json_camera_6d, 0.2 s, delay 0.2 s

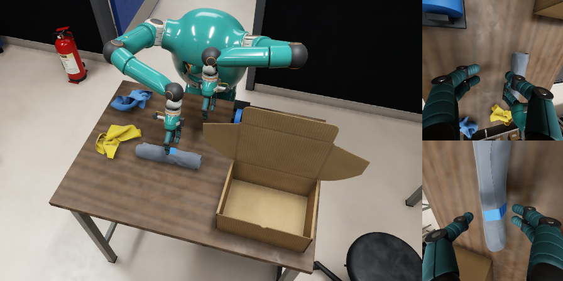R -160 19 1365, -11 83 55, 23 -52 83, 68, tips 0 -43 145, 12 42 147, -12 42 147. L -14 -116 1357, -7 77 63, -25 60 -76, 45, tips 0 31 146, 12 -30 147, -12 -30 147. Base. Camera 1184, 1 -60 -80
{"right": {"position": [-0.160, 0.019, 1.365], "rotation": [-0.967, -0.213, 0.137, 0.230, -0.516, 0.825], "gripper": 0.068, "thumb": [0.000, -0.043, 0.145], "index": [0.012, 0.042, 0.147], "middle": [-0.012, 0.042, 0.147]}, "left": {"position": [-0.014, -0.116, 1.357], "rotation": [0.966, 0.209, -0.156, -0.252, 0.598, -0.761], "gripper": 0.045, "thumb": [0.000, 0.031, 0.146], "index": [0.012, -0.030, 0.147], "middle": [-0.012, -0.030, 0.147]}, "base": [0.000, 0.000, 0.000]}

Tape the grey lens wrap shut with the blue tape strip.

{"right": {"position": [-0.160, 0.022, 1.369], "rotation": [-0.968, -0.211, 0.140, 0.230, -0.503, 0.833], "gripper": 0.068, "thumb": [0.000, -0.043, 0.145], "index": [0.012, 0.042, 0.147], "middle": [-0.012, 0.041, 0.147]}, "left": {"position": [-0.008, -0.118, 1.355], "rotation": [0.966, 0.207, -0.157, -0.254, 0.634, -0.730], "gripper": 0.047, "thumb": [0.000, 0.033, 0.146], "index": [0.012, -0.031, 0.147], "middle": [-0.012, -0.031, 0.147]}, "base": [0.000, 0.000, 0.000]}
